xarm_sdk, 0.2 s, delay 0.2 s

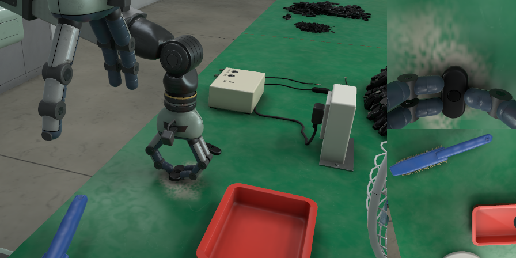R 649 -220 290, 0 0 -100, 0 100 0, 126, tips 0 -75 146, 12 74 147, -12 74 147. L 638 95 6, 0 0 -100, -100 0 0, 18, tips 0 20 130, 12 -15 131, -12 -15 131. Camera 891 -609 475, -27 85 -44, 95 32 4
right.set_servo_cartesian([648.8, -219.9, 290.2, -180.0, 0.0, 180.0])
right.set_gripper_position(850)
right.move_thumb(0.0, -74.9, 145.6)
right.move_index(11.5, 73.6, 146.8)
right.move_middle(-11.5, 73.6, 146.7)
left.set_servo_cartesian([637.5, 94.9, 5.7, -179.9, 0.1, -89.7])
left.set_gripper_position(123)
left.move_thumb(0.0, 20.4, 130.1)
left.move_index(11.5, -14.9, 130.9)
left.move_middle(-11.5, -14.9, 130.9)

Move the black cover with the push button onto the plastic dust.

right.set_servo_cartesian([648.8, -219.8, 290.1, -180.0, 0.0, 180.0])
left.set_servo_cartesian([637.4, 94.4, 2.7, -180.0, 0.0, -89.8])
left.set_gripper_position(25)
left.move_thumb(0.0, 9.4, 124.3)
left.move_index(11.5, -6.2, 126.7)
left.move_middle(-11.5, -6.2, 126.7)
